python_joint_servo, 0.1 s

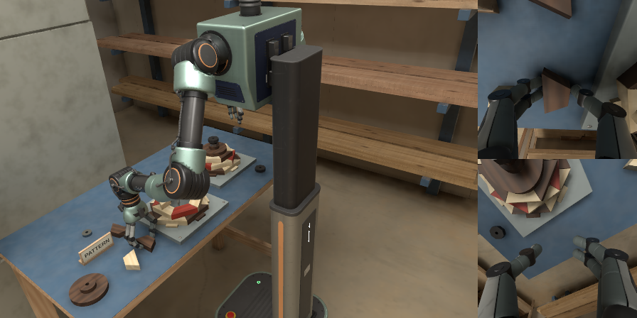R joints -7 21 122 23 -113 43, 361 -300 182, 0 0 -100, 86 -51 0, 48, tips 0 -33 146, 12 32 147, -12 32 147. L joints -22 31 99 30 -86 94, 255 394 20, -17 1 -98, -2 -100 0, 43, tips 0 30 146, 12 -30 147, -12 -30 147. Torso joints 931. Base. Camera -617 961 883, 53 -68 -50, -81 -59 -6
right.servo_j([-0.128, 0.365, 2.137, 0.397, -1.964, 0.745])
right.gripper.move(0.048)
right.move_thumb(0.000, -0.033, 0.146)
right.move_index(0.012, 0.032, 0.147)
right.move_middle(-0.012, 0.032, 0.147)
left.servo_j([-0.384, 0.538, 1.727, 0.521, -1.496, 1.635])
left.gripper.move(0.043)
left.move_thumb(0.000, 0.030, 0.146)
left.move_index(0.012, -0.030, 0.147)
left.move_middle(-0.012, -0.030, 0.147)
torso.move(0.931)
base.move(0.000, 0.000, 0.000)

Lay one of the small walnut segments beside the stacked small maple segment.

right.move_thumb(0.000, -0.032, 0.146)
left.gripper.move(0.035)
left.move_thumb(0.000, 0.026, 0.146)
left.move_index(0.012, -0.027, 0.147)
left.move_middle(-0.012, -0.027, 0.147)
